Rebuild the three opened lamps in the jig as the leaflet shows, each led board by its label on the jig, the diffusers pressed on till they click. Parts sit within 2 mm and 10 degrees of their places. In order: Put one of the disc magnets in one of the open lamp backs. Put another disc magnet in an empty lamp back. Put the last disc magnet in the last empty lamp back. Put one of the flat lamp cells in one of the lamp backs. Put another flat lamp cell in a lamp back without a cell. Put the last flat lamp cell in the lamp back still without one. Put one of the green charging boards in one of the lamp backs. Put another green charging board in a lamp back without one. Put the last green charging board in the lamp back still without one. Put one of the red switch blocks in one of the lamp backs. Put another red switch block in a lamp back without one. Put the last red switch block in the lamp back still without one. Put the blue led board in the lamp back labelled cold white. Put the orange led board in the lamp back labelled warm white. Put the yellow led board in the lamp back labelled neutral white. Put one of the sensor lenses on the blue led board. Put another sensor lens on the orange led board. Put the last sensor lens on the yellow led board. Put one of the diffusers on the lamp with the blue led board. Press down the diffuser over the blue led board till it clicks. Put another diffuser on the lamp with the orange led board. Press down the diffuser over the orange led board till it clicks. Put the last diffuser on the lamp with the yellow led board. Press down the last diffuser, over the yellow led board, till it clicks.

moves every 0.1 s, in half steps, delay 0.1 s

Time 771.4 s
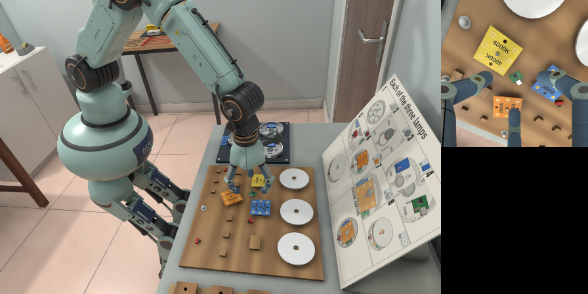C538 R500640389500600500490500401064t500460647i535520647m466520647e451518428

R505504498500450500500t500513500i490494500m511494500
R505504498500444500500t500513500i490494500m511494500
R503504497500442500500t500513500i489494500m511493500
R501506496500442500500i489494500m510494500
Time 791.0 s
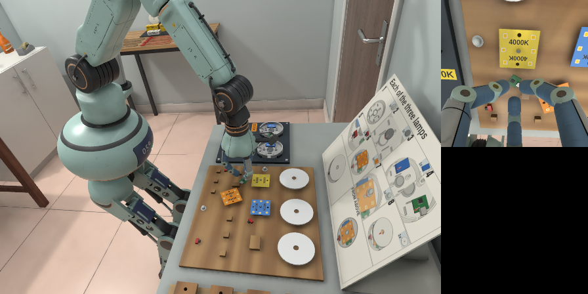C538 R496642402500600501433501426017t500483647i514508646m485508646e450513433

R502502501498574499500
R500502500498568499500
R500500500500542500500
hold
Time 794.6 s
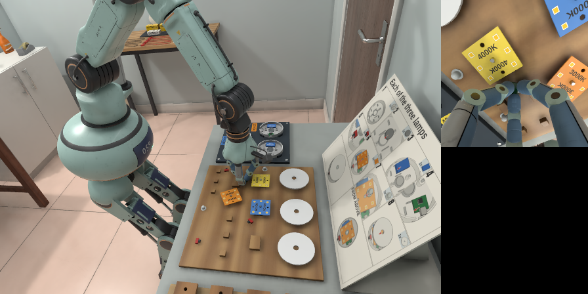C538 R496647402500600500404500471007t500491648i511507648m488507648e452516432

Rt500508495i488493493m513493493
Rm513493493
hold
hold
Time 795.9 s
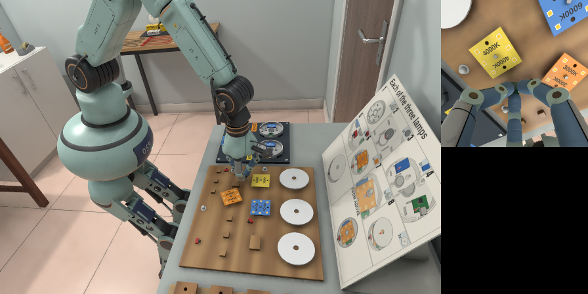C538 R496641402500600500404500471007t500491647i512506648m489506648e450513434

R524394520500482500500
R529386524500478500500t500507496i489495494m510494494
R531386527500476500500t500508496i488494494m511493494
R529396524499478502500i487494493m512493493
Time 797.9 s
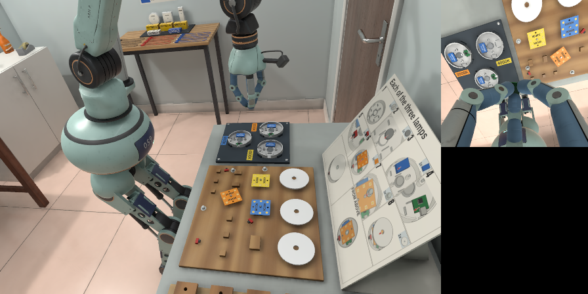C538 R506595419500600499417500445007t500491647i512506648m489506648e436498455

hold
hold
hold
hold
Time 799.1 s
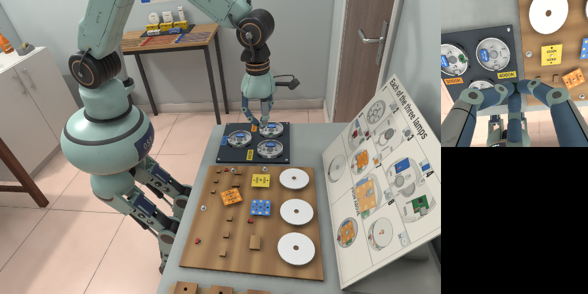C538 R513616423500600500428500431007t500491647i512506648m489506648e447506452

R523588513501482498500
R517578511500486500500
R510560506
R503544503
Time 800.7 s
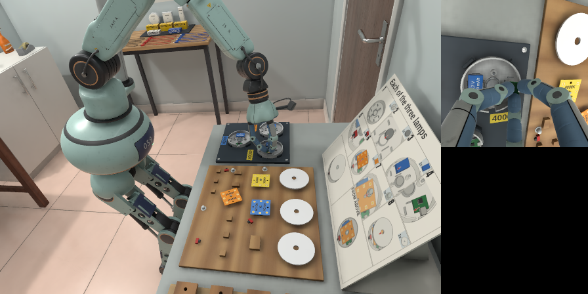C538 R518642428513594468443480420007t500491647i512506648m489506647e458515459

R500504500496500499500
R501508498
R500508500
R500506500
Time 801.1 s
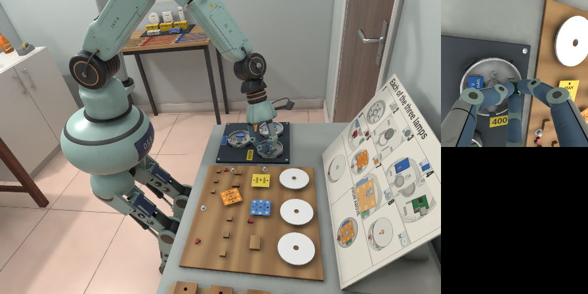C538 R518643428514593465443478421007t500491647i512506648m489506647e458515461

R500504500
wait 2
R500500500
R498502499
R498506499
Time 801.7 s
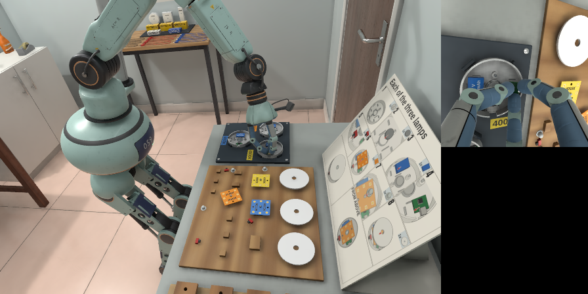C538 R518644428514592465443478421007t500491647i512506648m489506647e459516461

R500506500
R500504500
R500504500
R500504500
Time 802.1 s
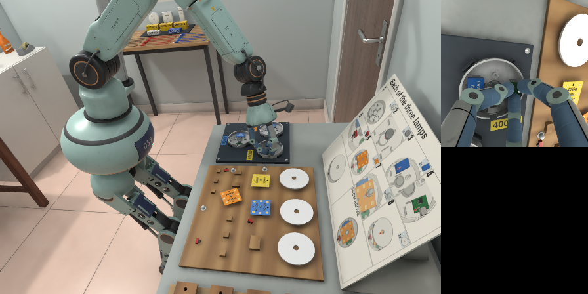C538 R517645428514592465443478421007t500491647i512506648m489506647e459517461

hold
hold
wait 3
Rt500507496m510494494
Rt500502498i493497496m505497497
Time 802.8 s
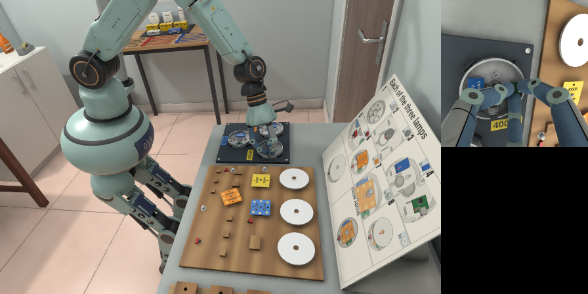C538 R517645428514592465443478421007t500491647i512506648m490506647e460517461

Rt500496499i499501498m499500498
Rt500494500i501502499m497502499
R500500500t500494501m496502500
Rt500497501
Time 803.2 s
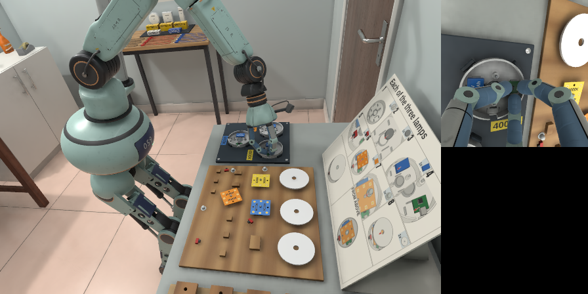C538 R518645428514593465443478421011t500487646i512507646m489507646e460517460

R500498500
R500494500
R499484497507500505500t500492500i506504500m492505501
R499472497522500510500t500493500
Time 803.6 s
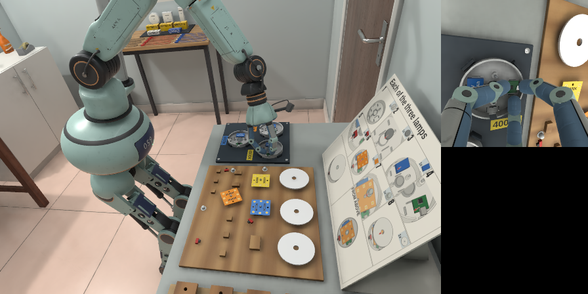C538 R517644428513593465443478420015t500485647i513508647m486508646e459516461

R500462496532502512500i505503500m495503500
R501456496536500514500m499500500
R503464499528500511500
R504480501516500504500
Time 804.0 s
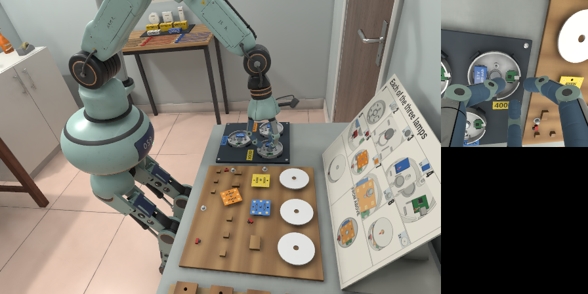C538 R517636428505599486444491417028t500478647i519511647m480511647e456514456

hold
hold
hold
R507486494503516497500t500488500i510506500m490506500
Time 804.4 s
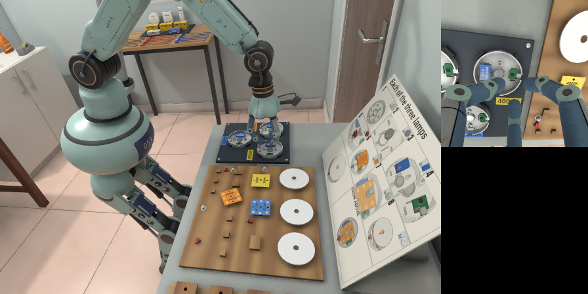C538 R518634428504599490444494417028t500478647i519511647m481511647e455513455

R518474487505534493500t500477500i520511500m480512500
R533482476504546489500
R544502468502550488500i512507500
R547518467501548487500
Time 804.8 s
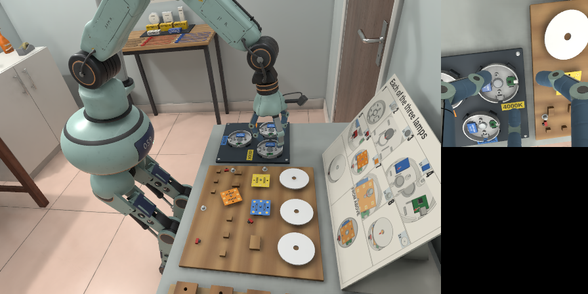C538 R523631424508599491424500435068t500457647i536521647m464521647e455514453

R543526471501548487500
R526532482501542487500
R509534493500532489500
R500522500498516495500
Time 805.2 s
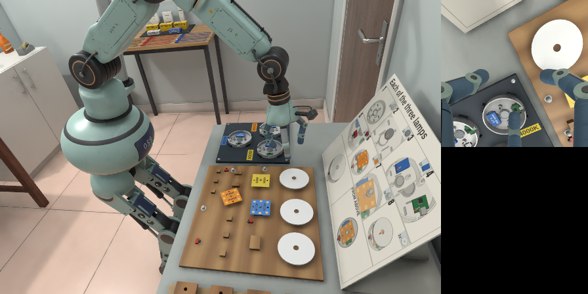C538 R530637419513599489407508464074t500455647i539522647m461523647e460520450

R500506500499504497500
hold
R500500500500500500500
hold
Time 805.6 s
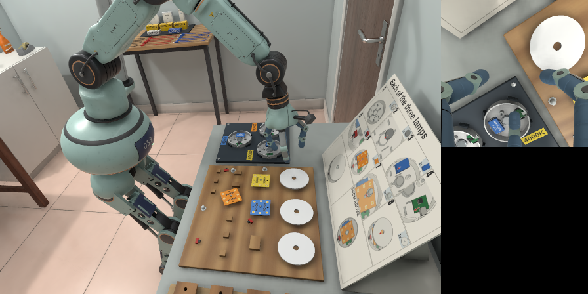C538 R531639419514598488406510468074t500455647i539522647m461523647e460521450

hold
hold
R499504502
R499510502
R501512503498500499500
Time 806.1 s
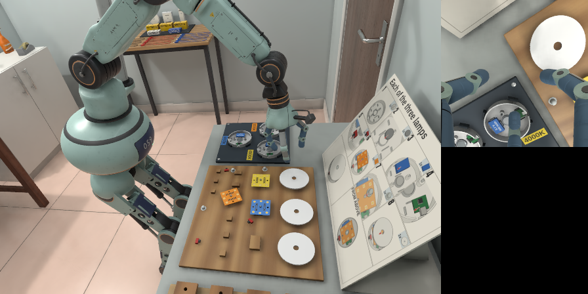C538 R531639419514598488406509468074t500455647i539522647m461523647e461522450

R502512501
R500510500
R498510499
R500508500
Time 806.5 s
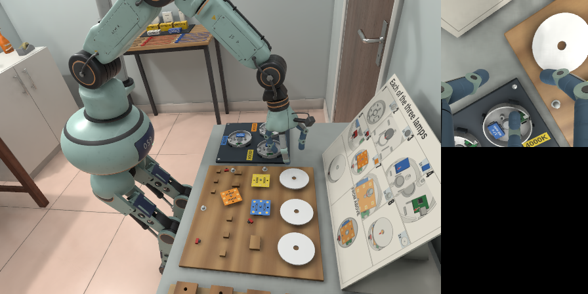C538 R531642419514598487406509468074t500455647i539522647m461523647e462523450

R500506500
R500504500
hold
hold
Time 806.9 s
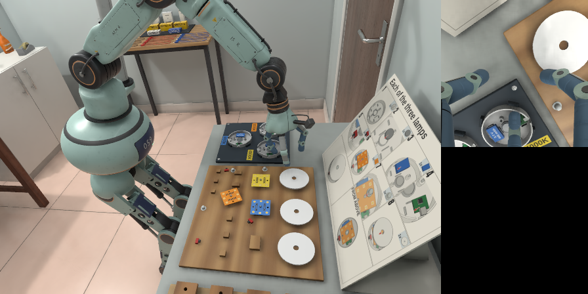C538 R531643419514598487406509468074t500455647i539522647m461523647e462524450

hold
R498500499
R496500500
R496500500
R497500501
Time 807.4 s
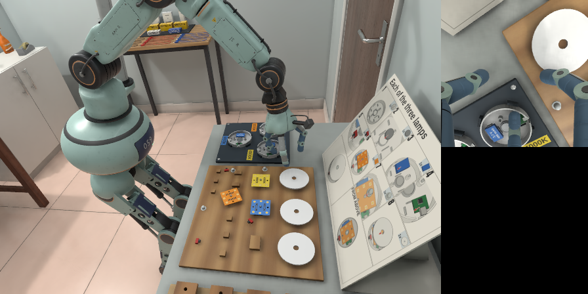C538 R530643419514598487406509468074t500455647i539522647m461523647e462523450

R497500501
R495500502
hold
R496500500
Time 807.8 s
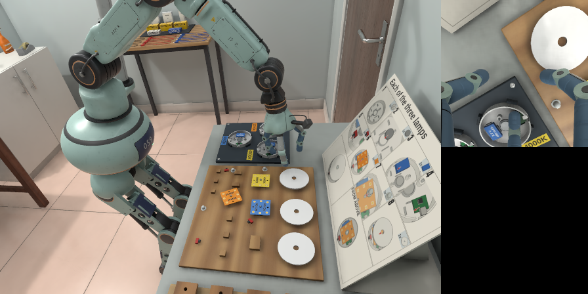C538 R529643420514598487406509468074t500455647i539522647m461522647e461523450

R496500500
hold
hold
R494486504506500507500
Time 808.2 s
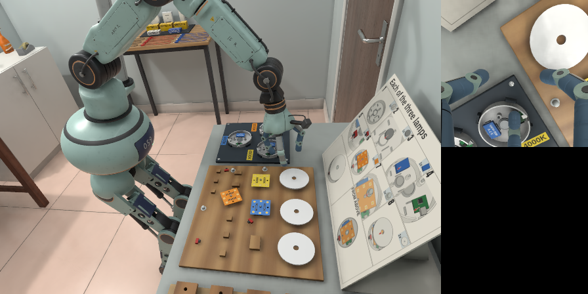C538 R529643420514598487406509468073t500455647i539522647m461522647e461522450

R484472509511500511500
R469472518512500513500
R458478525513500516500
R462484522512500513500
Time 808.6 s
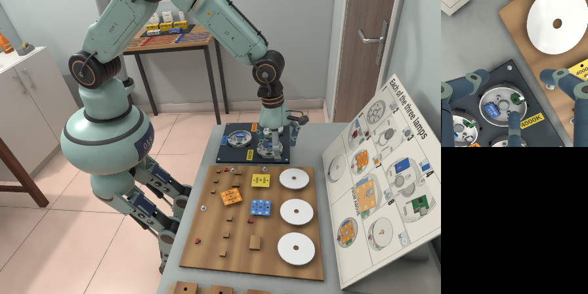C538 R523638423506600494405504468074t500455647i539522647m461523647e459520450

R470490516509500510500
R484494509506502507500
hold
hold
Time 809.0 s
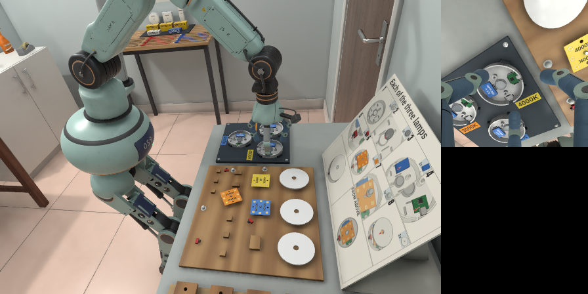C538 R518636426500600500405500469074t500455647i539522647m461523647e457517451

hold
R494476493t500506500i495497500m505497500
R484456479500502500500t500512500i490494500m510494500
R464464450500508500500t500512500i489494500m510494500
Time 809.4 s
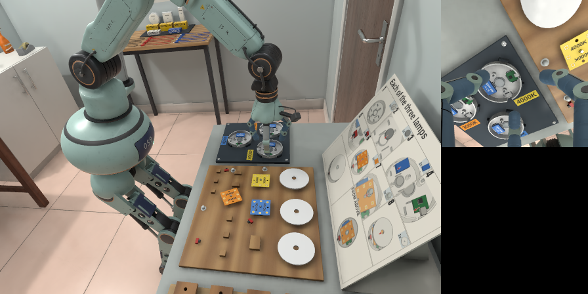C538 R517633425500600500405500469069t500458647i537521647m463521647e456516450

R441484424500516500500t500512500i489494500m511494500
R431496407500520500500t500512500i489494500m511494500
R428502404499520502500t500513500i489494500m511494500
R428504404499520502500t500511500i489493500m511493500
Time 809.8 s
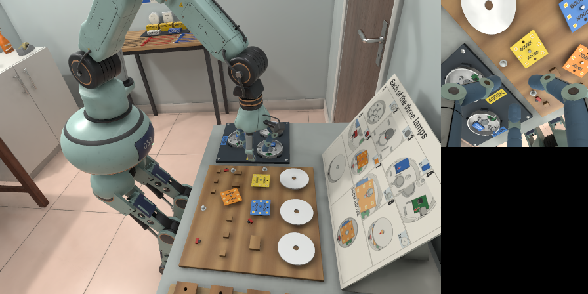C538 R504630408500600500402500481038t500474647i523514647m476514647e449511445

R428504404500520500500t500509496i489493495m511493495
R428504404500520500500t500504500i496497500m504498500
R428504404499520502500t500509496i489493494m511494494
R428504404499520502500t500518491i478488486m522488486
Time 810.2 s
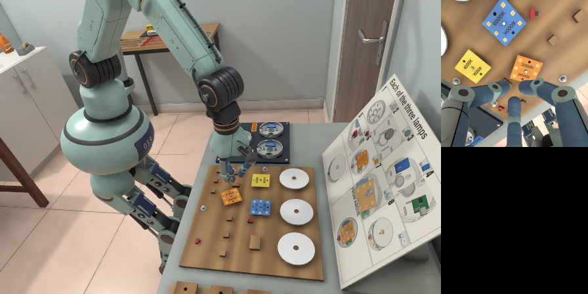C538 R488630387500600501400500497015t500484645i513507645m486508645e443511434

R429504405497520501500t500502499i496498498m504498498
R428506404497520501500t500492504i508505505m492505505
R430510409500518500500
R438524421500514500500
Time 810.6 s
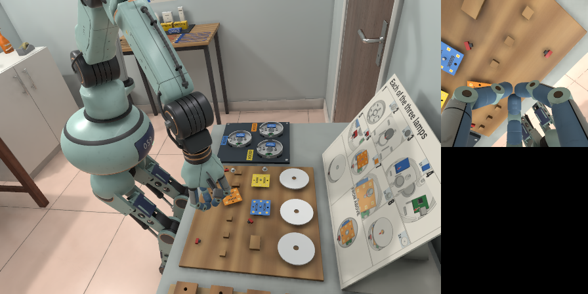C538 R472632365500600501401500512008t500487645i510505644m490506644e437514423

R453538439
R476544467497502501500
R494542489
R500526500
